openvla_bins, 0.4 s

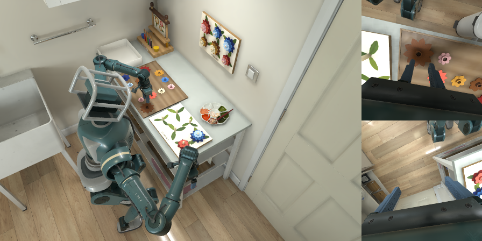R 34 271 1258, -3 62 79, -40 -73 56, 110. L -228 -141 1704, -3 63 78, -52 -67 53, 34. Base. Camera 1335, 2 -62 -78

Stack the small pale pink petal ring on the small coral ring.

128 128 128 128 128 128 255 95 97 156 129 131 131 79 128 128 128
